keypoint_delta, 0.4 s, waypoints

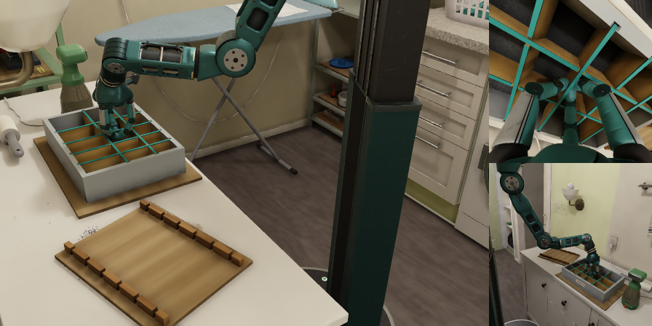R -330 620 1188, -2 100 0, 55 1 -84, 0, tips 0 -12 152, 6 3 152, -6 3 151. Base. Camera 689, 0 51 86, 100 0 0

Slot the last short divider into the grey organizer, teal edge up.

R500501500498501504503501497t500499500i501500500m499500500 B500500500
